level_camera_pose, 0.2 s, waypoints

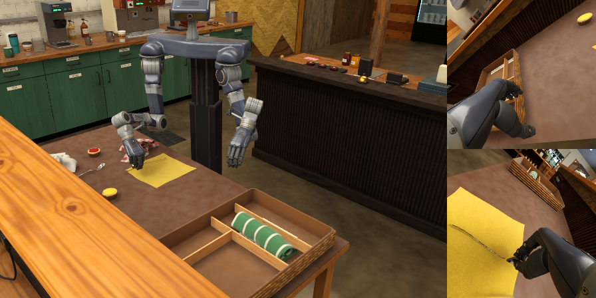R -393 918 1667, 1 100 -1, 61 -1 -79, 0, tips 15 33 124, 24 46 124, 5 47 124, -10 43 56, -22 41 51. L 57 791 1503, 0 100 0, 52 0 86, 75, tips 16 -2 124, 21 -92 125, 4 -92 125, -12 -93 121, -28 -94 108. Base. Camera 964, 0 44 90, 100 0 0
R402730667501600499561499421000t500500500i500500500m500500500r500500500l500500500 L514698626500600500552500586075t500500500i500500500m500500500r500500500l500500500 B500500500

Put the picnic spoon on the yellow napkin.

R402729669501600498551498414000t501511497i498493497m500494496l501499501 L514698626500600500552500586076i501499500
